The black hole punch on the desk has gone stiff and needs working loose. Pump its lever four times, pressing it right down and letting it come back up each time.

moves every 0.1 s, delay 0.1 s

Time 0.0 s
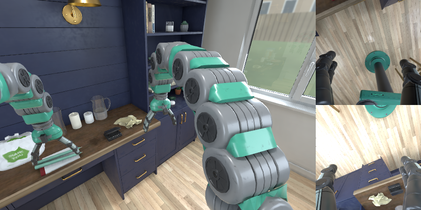C527 R504603396500600500405500468126t500425646i512574647m488574647e524520338 L397615361500600500595500532126t500575645i512426647m488426647e417521305

hold
R495501505501499501500t500506500i500494500m500494500
R487504512503498502500t500512500i500489500m500489500
R475507522506497503500i500489500m500489500
R465510530509497505500t500510499i500490499m500490499
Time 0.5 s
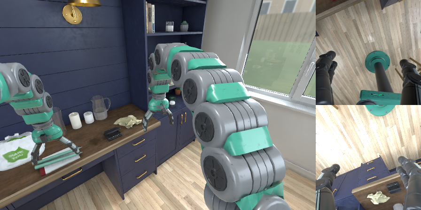C527 R500604400498600502406499466115t500433646i512565647m488565647e523521339 L397615360500600500595500532126t500575645i512426647m488426647e417521305

R460513534511496506500t500507500i500489500m500489500
R459515536511495506500t500506500i500489500m500489500
R458516536511495506500t500505500i500488500m500488500
R458516537512495507500t500506500i500489500m500489500
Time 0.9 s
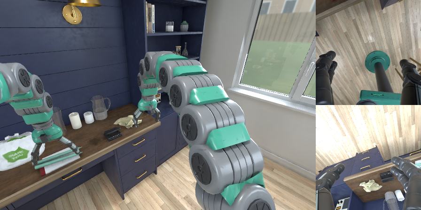C527 R484609414491598515408497460094t500442646i512553647m488553647e515527346 L397615360500600500595500532126t500575645i512426647m488426647e417521305

R458516536512495507500t500507500i500489500m500489500
R459518536512495507500t500508500i500488500m500488500
R459521536512495507500t500509500i500488500m500488500
R460521535513495507500t500509500i500488500m500488500
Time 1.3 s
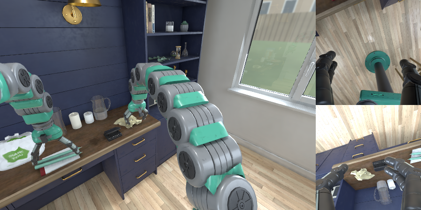C527 R467616430481594528411496454072t500450646i512540647m488540647e507536353 L397615360500600500595500532126t500575645i512426647m488426647e417521305

R460523534512495507500t500509500i500488500m500488500
R461525534512496507500t500509500i500488500m500488500
R461526534512496507500t500511500i500487500m500487500
R462529533512495507500t500512500i500494500m500494500
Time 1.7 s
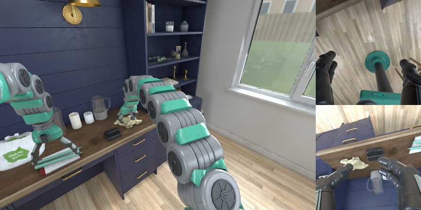C527 R450625444471587540415496447048t500461646i512526647m488526647e500547361 L397615360500600500595500532126t500575645i512426647m488426647e417521305

R463531533512495507500t500512500i500494500m500494500
R464531533513495508500t500513500
R466535531512495507500t500502499
R467537529512496507500t500507498i500493498m500493498
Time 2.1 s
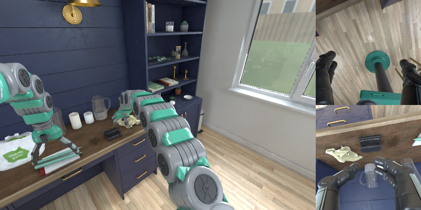C527 R435637458460577550420497441026t500476646i512519647m488519647e492562369 L397615360500600500595500532126t500575645i512426647m488426647e417521305

R470539526512496507500t500504500i500499500m500499500
R475535522511496506500t500505499i500497499m500497499
R481531518509497505500t500510497i500494498m500494498
R486522513507498504500t500499500i500502500m500502500
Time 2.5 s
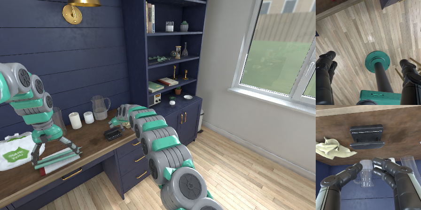C527 R423652468452567556424499436019t500480645i512516646m488516646e486581376 L397615360500600500595500532126t500575645i512426647m488426647e417521305

R493515507504499503500t500500501
R497507503
hold
hold
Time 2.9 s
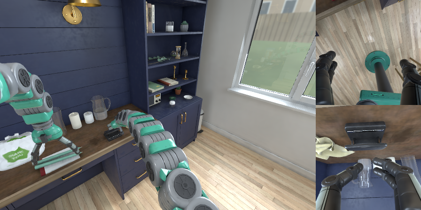C527 R420657471449563559424500434019t500481645i512517646m488517646e484590378 L397615360500600500595500532126t500575645i512426647m488426647e417521305

R499500501
R497503505
R495507509501501500500
R494515513501502500500
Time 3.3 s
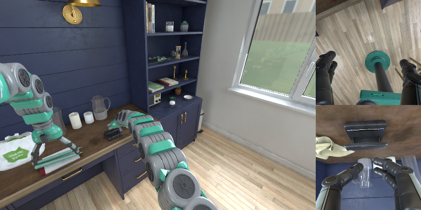C527 R419657472449562559424500435019t500481645i512517646m488517646e483591379 L397615360500600500595500532126t500575645i512426647m488426647e417521305

R493522514500502500500
R495524509
R498521502
R502519498
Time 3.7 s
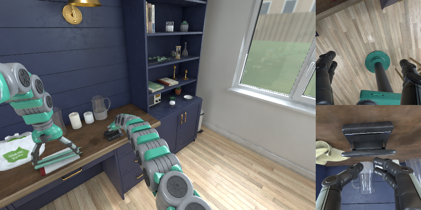C527 R417665477450563560423500436019t500481645i512517646m488518646e480601381 L397615360500600500595500532126t500575645i512426647m488426647e417521305

R503519497
R503518498i500501501
R502518498
R501514499i500501502
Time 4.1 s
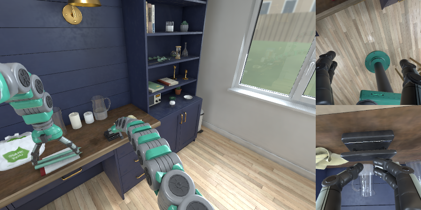C527 R418670476450562560423499436019t500481645i512517645m488518646e481603382 L397615360500600500595500532126t500575645i512426647m488426647e416521305

hold
Ri500503503
hold
R501511500i500503504
R500502502i500503504
R498491503i500504504
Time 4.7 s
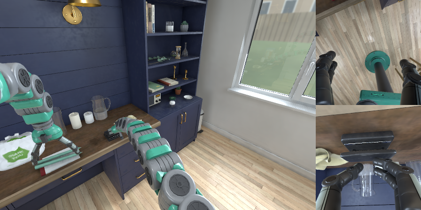C527 R418670476449561560423499436019t500481645i512517645m488518646e481604382 L397615360500600500595500532126t500575645i512426647m488426647e417521305

R497483504
R497483502
R498488500
R500496500i500499498
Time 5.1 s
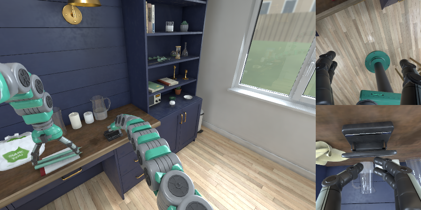C527 R417664477450562560423499436020t500481645i512520649m488518646e480601382 L397615360500600500595500532126t500575645i512426647m488426647e417521305

R501509500i500498498
R502519499
R502524497
R503524496
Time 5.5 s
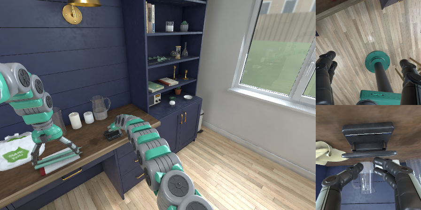C527 R417666477450562560423500436020t500481645i512518647m488518646e480602382 L397615360500600500595500532126t500575645i512426647m488426647e416521305

R502519497
R502512499
R500501501
R498491503i500502502
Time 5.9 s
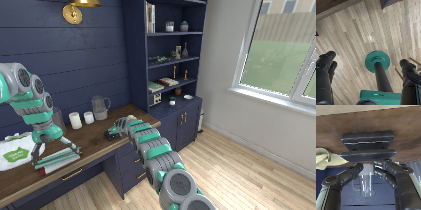C527 R418670476449561561423499436019t500481645i512516645m488518646e481603382 L397615360500600500595500532126t500575645i512426647m488426647e417521305

R498484503i500502502
R499483502
R499487500i500502501
R499494500
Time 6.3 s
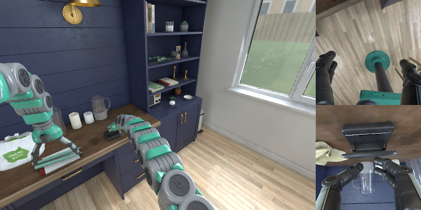C527 R417664477450562560423500436020t500481645i512518647m488518646e481601382 L397615360500600500595500532126t500575645i512426647m488426647e417521305

R500508499i500500499
R501519499i500499499
R502524497e499513500
R504524497e500511499
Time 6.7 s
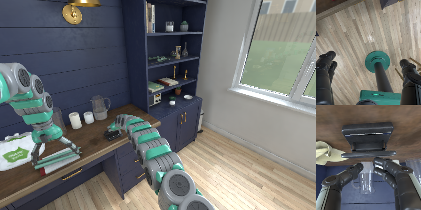C527 R417666477450562560423500436020t500481645i512518647m488518646e480602382 L397615360500600500595500532126t500575645i512426647m488426647e417521305

R503519498
R502511500
R500501501i500501502
R499491503
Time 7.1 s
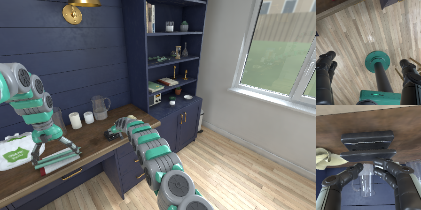C527 R418670476449561560423499436019t500481645i512518645m488518646e481604382 L397615360500600500595500532126t500575645i512426647m488426647e417521305

R498484503
R499482502
R499487501i500500501
R500494501i500499500
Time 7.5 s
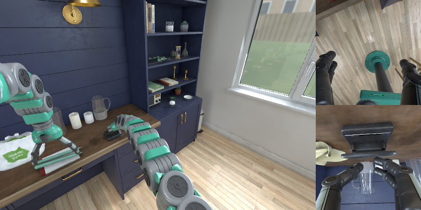C527 R417664477450562560423500436020t500481645i512519647m488518646e480601382 L397615360500600500595500532126t500575645i512426647m488426647e417521305

R501508499
R502519499
R502525497i500500499
R503525496
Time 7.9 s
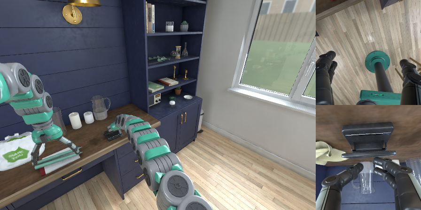C527 R417666477450562560423500436019t500481645i512518647m488518646e480602382 L397615360500600500595500532126t500575645i512426647m488426647e417521305

R503518497
R502512499
R502511499i500502502
Ri500502502
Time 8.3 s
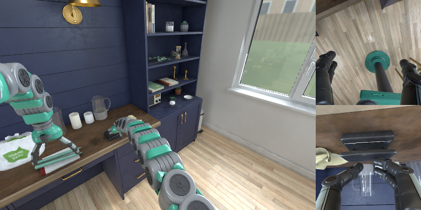C527 R418670476449561561423499436019t500481645i512517645m488518646e481604382 L397615360500600500595500532126t500575645i512426647m488426647e417521305

R501510499
R500503500i500503502
R499494502i500503503
R499485503
R499479501t500496500i500507502m500504500
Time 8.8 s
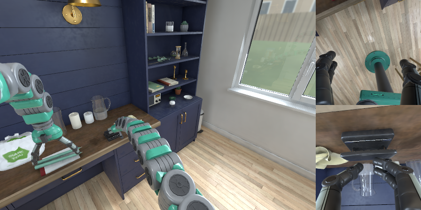C527 R418668477450562560423499436019t500481645i512517646m488518646e481603382 L397615360500600500595500532126t500575645i512426647m488426647e417521305

R500471498t500491500i500513501m500509500
R503463496t500486500i500516499m500514500
R509458492t500483500i500516498m500518500
R514455488t500482500i500516498m500519500
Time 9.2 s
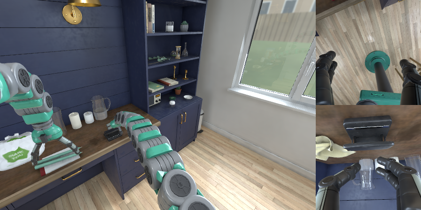C527 R418658476450562560423500436036t500474645i512528648m488525646e481596381 L397615360500600500595500532126t500575645i512426647m488426647e416521305

R518461482t500481500i500516499m500519500
R520465480t500481500i500518500m500519500
R520476481t500481500i500518500m500519500
R516482486t500483500i500517500m500519500
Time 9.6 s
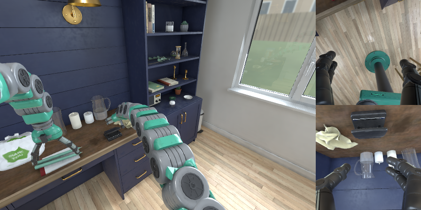C527 R425641470450562561423500436079t500452646i512547647m488547647e488577375 L397615360500600500595500532126t500575645i512426647m488426647e416521305

R509490493t500480500i500517500m500519500
R504496498i500516500m500511501
Rm500509500
Rt500496500
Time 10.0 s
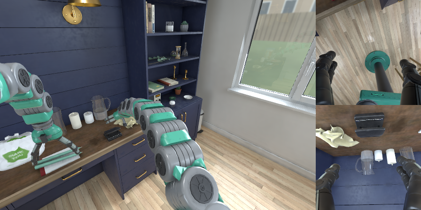C527 R429636466450562560423500436124t500428646i512569647m488570647e492570372 L397615360500600500595500532126t500575645i512426647m488426647e416521305

Rt500498500
Rt500499500
hold
hold
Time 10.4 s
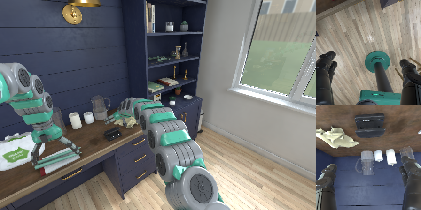C527 R429636466450562560423500436126t500424646i512574647m488574647e492570372 L397615360500600500595500532126t500575645i512426647m488426647e417521305

hold
hold
hold
hold
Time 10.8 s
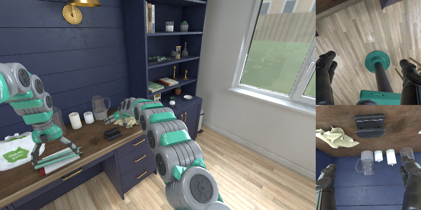C527 R429636466450562560423500436126t500424646i512574647m488574647e492570372 L397615360500600500595500532126t500575645i512426647m488426647e417521305

hold
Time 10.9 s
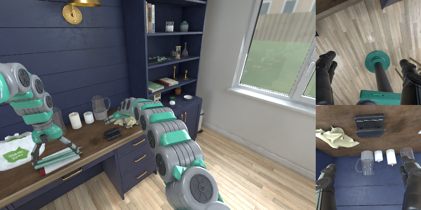C527 R429636466450562560423500436126t500424646i512574647m488574647e492570372 L397615360500600500595500532126t500575645i512426647m488426647e417521305

hold
hold
hold
hold
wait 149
done
